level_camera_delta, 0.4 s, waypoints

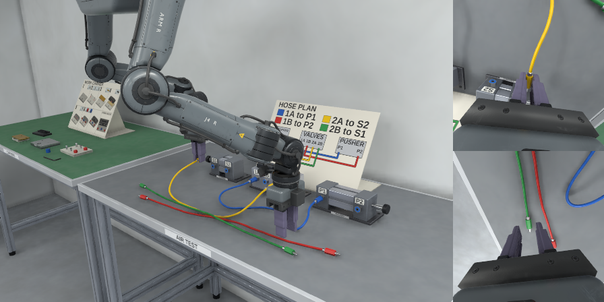R 126 524 975, 0 100 0, 71 0 70, 31. L -125 498 1496, 0 100 0, -79 0 61, 13. Base. Camera 591, -2 30 95, 100 5 0

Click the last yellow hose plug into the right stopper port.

R500500500 L537518481500515500487 B500500500
